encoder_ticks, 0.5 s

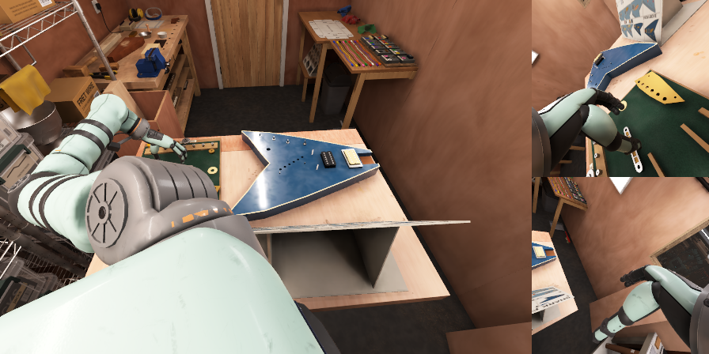R joints 147 41 -86 88 -103 109 -138, 339 38 574, 0 0 -100, 100 0 0, 81, tips 13 -10 103, 18 89 104, 3 90 105. L joints -49 47 57 77 136 -103 -53, 22 665 96, 1 -1 -100, -92 39 -1, 55, tips 13 -6 105, 20 -73 105, 6 -73 105. Torso joints 434. Base. Head 60 49. Camera 29 71 604, 33 57 -75, 87 -50 0
3719,2520,1072,3049,880,3285,482,81,13,-10,103,18,89,104,3,90,105,1487,2585,2697,2919,3595,877,1450,55,13,-6,105,20,-73,105,6,-73,105,434,0,0,2048,2734,2602

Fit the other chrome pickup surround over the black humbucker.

3722,2519,1071,3043,881,3288,476,81,13,-10,103,18,89,104,3,90,105,1508,2639,2761,2610,3656,697,1312,55,13,-5,105,20,-74,105,6,-74,105,432,0,0,2048,2732,2601
